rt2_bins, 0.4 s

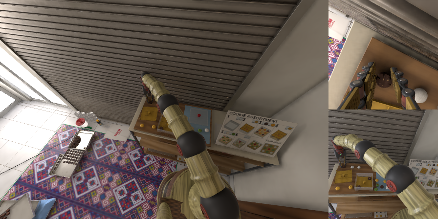R 731 439 46, 0 -1 -100, 41 -91 0, 29. Base. Camera 38 186 944, 56 9 -83, 15 -99 -1

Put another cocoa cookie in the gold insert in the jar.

0 128 128 132 128 128 128 207 128 128 128
